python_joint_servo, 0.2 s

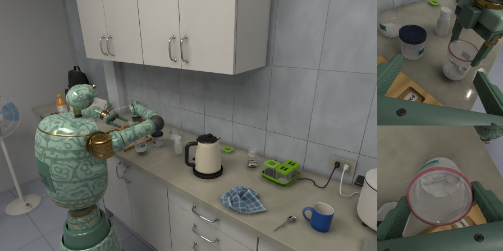R joints 105 10 -88 91 -122 114 158, 467 10 126, -1 0 -100, -91 42 1, 85. L joints 47 77 -35 134 -90 37 -27, 452 173 195, 47 -80 -38, -87 -50 -1, 100. Torso joints 280. Base. Camera -436 -1290 818, 68 63 -37, 67 -74 -3
right.servo_j([1.833, 0.180, -1.535, 1.584, -2.130, 1.985, 2.762])
right.gripper.move(0.085)
left.servo_j([0.813, 1.344, -0.613, 2.333, -1.569, 0.654, -0.471])
left.gripper.move(0.100)
torso.move(0.280)
base.move(0.000, 0.000, 0.000)

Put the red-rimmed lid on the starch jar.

right.gripper.move(0.075)
